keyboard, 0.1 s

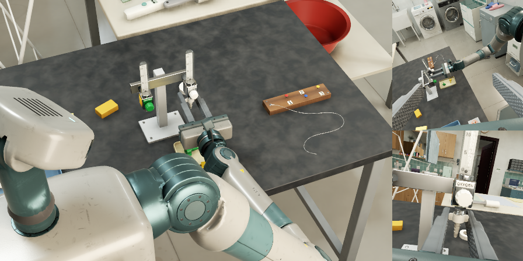R -33 1191 1279, -32 0 95, 95 0 32, 30. L -476 745 917, 84 51 17, 13 11 -99, 128. Camera 1329, -1 72 70, 100 1 0

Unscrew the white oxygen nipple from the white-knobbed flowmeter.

R> d3 e6 x30
